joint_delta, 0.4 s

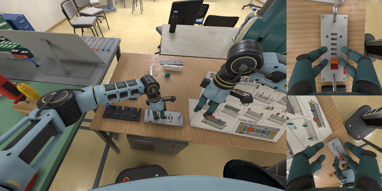R joints 77 85 -66 137 -83 98 97, 329 -284 210, 0 0 -100, -72 69 0, 48, tips 19 -32 131, 19 32 131, -19 32 131, -19 -32 131. L joints 72 1 -91 77 -95 68 -120, 399 -147 53, -12 -32 -94, -97 26 4, 32, tips 19 24 131, 19 -24 131, -19 -24 131, -19 23 131. Torso joints 647. Base. Camera 127 -12 589, 60 -8 -79, -13 -99 0

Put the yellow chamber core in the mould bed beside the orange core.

R500499500500500501501501t500501500i500500500m500500500r500500500 L546573538573536546498490t500495499i500508498m500507499r500493499
